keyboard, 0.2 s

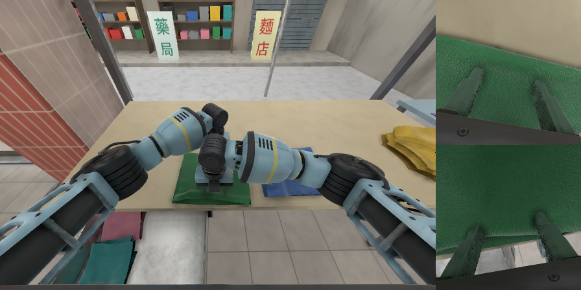R -10 485 254, 0 100 0, 100 0 0, 63. L -9 486 421, 1 100 3, 100 -1 0, 60. Base. Head 0 45. Camera 1318, 0 71 71, 100 0 0

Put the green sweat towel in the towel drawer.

R> f4 L> f4
